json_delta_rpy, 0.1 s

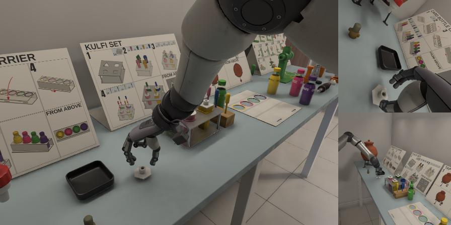R 471 -391 48, 0 0 -100, 100 -8 0, 36, tips 13 15 104, 20 64 106, 6 63 105, -9 34 55. Base. Camera 389 27 399, 5 -89 -46, -100 -6 2

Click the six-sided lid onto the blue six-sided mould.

{"arm": {"position": {"x": 0.2, "y": -0.3, "z": -4.1}, "grip": 0.34, "thumb": {"thumb_x": -0.1, "thumb_y": 2.5, "thumb_z": 0.0}, "index": {"index_x": 0.0, "index_y": -3.0, "index_z": 0.0}, "middle": {"middle_x": 0.0, "middle_y": -2.5, "middle_z": 0.0}}}
